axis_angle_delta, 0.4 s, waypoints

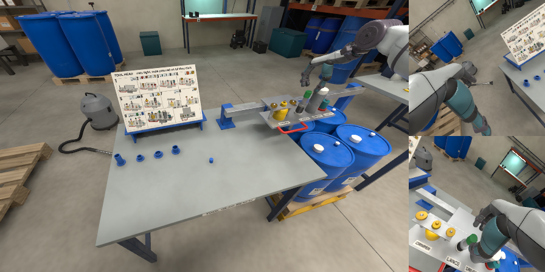R 758 -675 319, -1 0 -100, 100 4 -1, 46, tips 21 24 153, 34 90 154, 9 91 154. L 635 544 434, 1 0 -100, -100 -1 -1, 119, tips 21 14 152, 30 -130 154, 6 -130 154. Base. Head -14 44. Camera 218 -20 647, 70 -18 -69, -24 -97 0

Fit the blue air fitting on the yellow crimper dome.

right position: -0.7 15.1 -1.0; rotation: -0.12 0.97 0.21 0.2; gripper: 4.5; thumb: 0.0 0.1 0.0; index: 0.0 0.0 0.0; middle: 0.0 0.1 0.0
left position: 0.0 0.0 0.0; thumb: 0.0 0.0 0.0
base: 0.0 0.0 0.0
